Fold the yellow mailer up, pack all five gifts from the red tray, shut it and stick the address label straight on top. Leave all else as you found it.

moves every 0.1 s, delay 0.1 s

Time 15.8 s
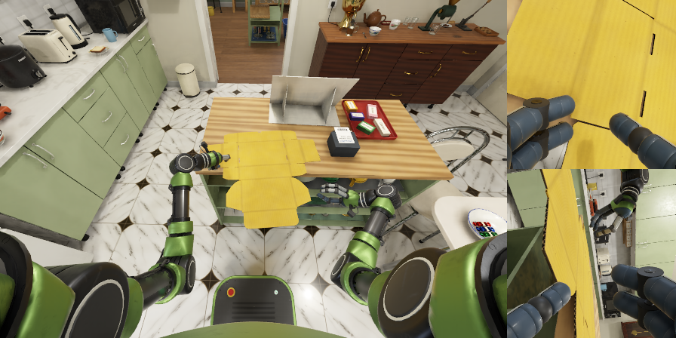C554 R568678348404500527501400504031t500475646i512524647m488524647e567655267 L457674386517582554591466524026t500522646i512479647m488479647e438656268 E500554

R492519500
hold
hold
hold
hold
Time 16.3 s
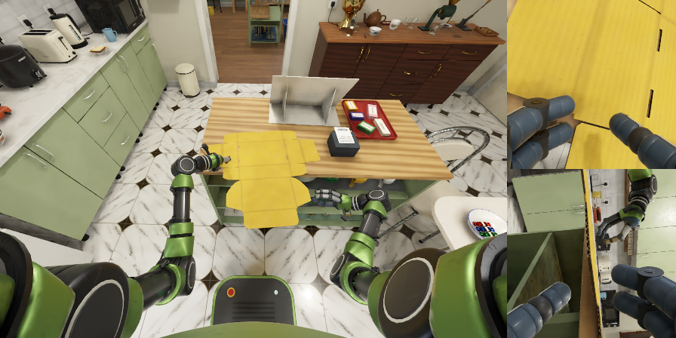C554 R565688347403500523500400500031t500475646i512524647m488524647e567655267 L457677386517582554591466524026t500522646i512479647m488479647e438656267 E500554

hold
hold
R499499500 L499500500
R499499501 L499500501
hold
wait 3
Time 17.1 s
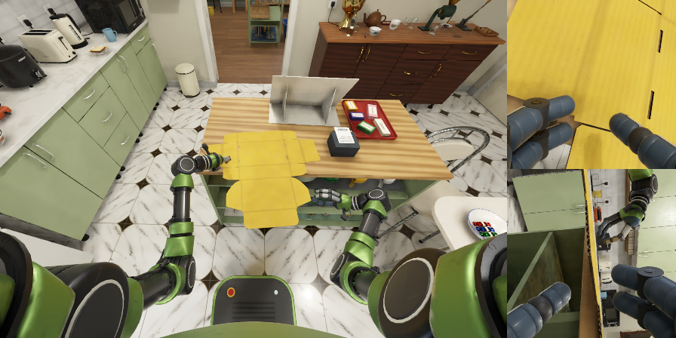C554 R565688348403500523500400500031t500475646i512524647m488524647e567655268 L457677386517582554591466524026t500522646i512479647m488479647e438656268 E500554

L500500499501501500500
L501502499
L501505499
L501506499
L500506499
L500505499
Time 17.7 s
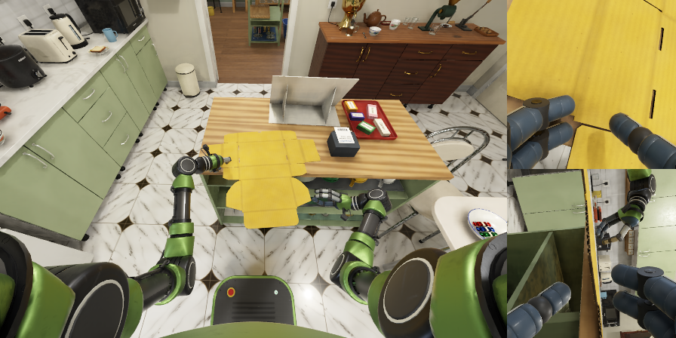C554 R565688348403500523500400500031t500475646i512524647m488524647e567655268 L457679386517582555591466523026t500522646i512479647m488479647e438656267 E500554

L500505499
L500505499
L499504499
L499504499
L500499499
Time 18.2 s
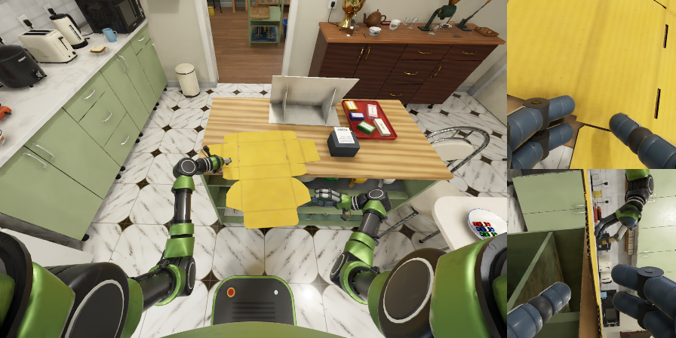C554 R565688348403500523500400500031t500475646i512524647m488524647e567655268 L457681386517582555591466522026t500522646i512479647m488480646e438656267 E500554

hold
Lm500497501
hold
Lm500497500
hold
R495499500
R486498502 L500499500
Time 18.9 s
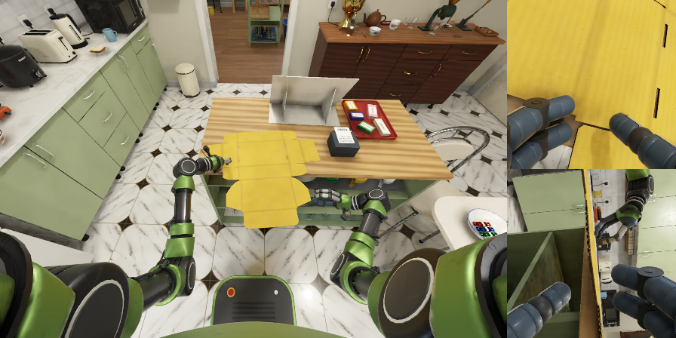C554 R565688348403500523500400500031t500475646i512524647m488524647e567655268 L457680386517582555591466523026t500522646i512479647m488478646e438656267 E500554

R477497504 L500499501
R472497505
R470497505 L500499501m500499501
R469497505 L500499501
R473497504 Lm500500501
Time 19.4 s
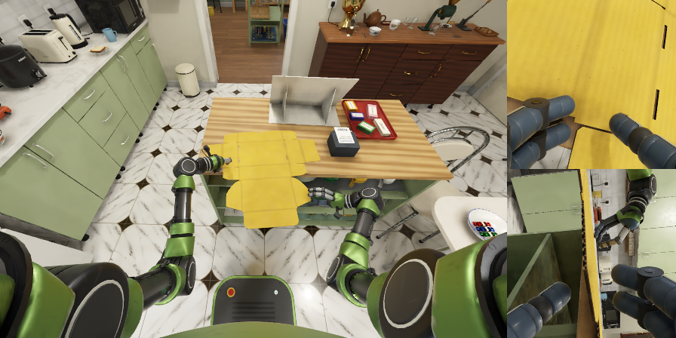C554 R557687349403500523500400500031t500475646i512524647m488524647e563656266 L457680387517582555591466523027t500522646i512479647m488477646e438656267 E500554

L500499500
R492499501
hold
hold
R499499499
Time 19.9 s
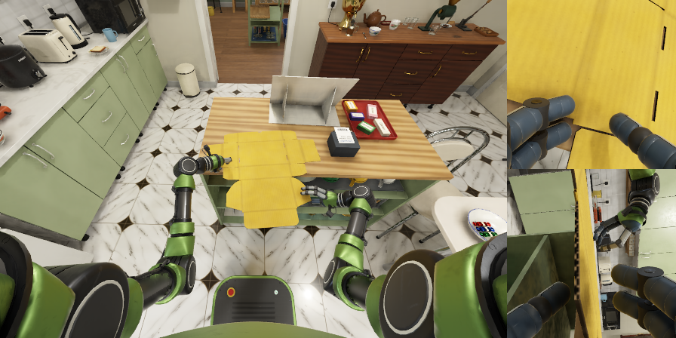C554 R550686351403500523500400500031t500475646i512524647m488524647e561656264 L458680387517582555591466523027t500522646i512479647m488478647e438656268 E500554

Lm500501500
Rt500505500i500495500m500495500
hold
Rt500505500i500495500m500495500
Rt500505500i500494500m500494500
Rt500505500i500495500m500495500
Rt500505500i500494500m500494500
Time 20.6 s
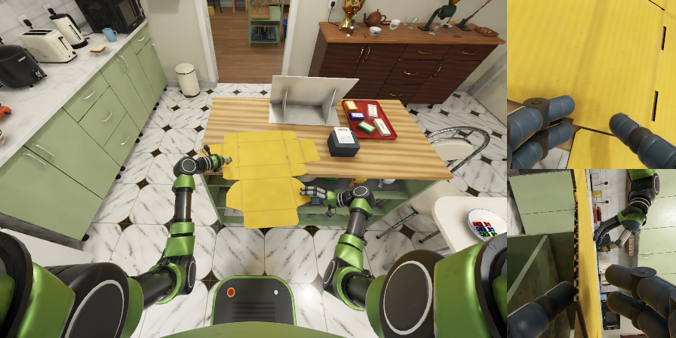C554 R550686351403500523500400500021t500481645i512518647m488518647e561656264 L458680387517582555591466523026t500522646i512479647m488478647e438656268 E500554

Rt500505500i500494500m500494500
Rt500505500i500494500m500494500
Rt500505500i500494500m500494500
Rt500501500i500494500m500494500
Rt500499500i500494500m500494500
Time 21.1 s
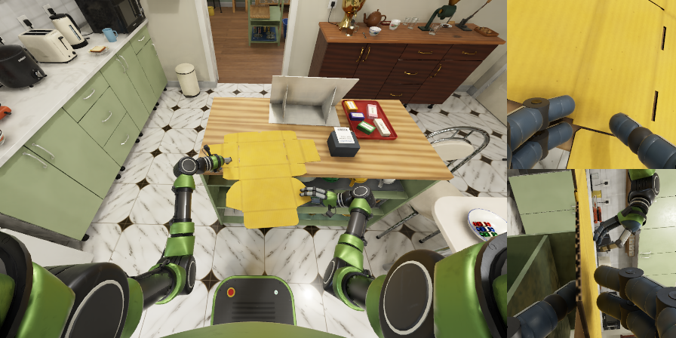C554 R550686351403500523500400500005t500488646i512510647m488510647e561656264 L458680387517582555591466523026t500522646i512479647m488478647e438656268 E500554

Rt500503499i500498499m500498499
R496499498t500509496i500496497m500495497 L499499502
R489500495t500515493i500492495m500492495 L496500508500499499500
R482500493t500514493i500491495m500491495 L492500512
R478500491t500513494i500490495m500490495 L488500514501498500500
